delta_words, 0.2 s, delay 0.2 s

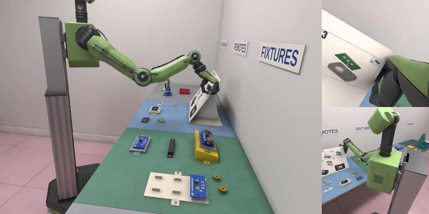R 278 293 1127, 0 100 0, 94 0 -35, 1, tips 17 34 106, 18 56 109, 7 43 69, -10 41 62. Base. Camera 475, 1 31 95, 100 -4 0

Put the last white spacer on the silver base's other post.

R right 0 tipaway 0 close 1t500501499i500498498m500500500r500500500 B497500512
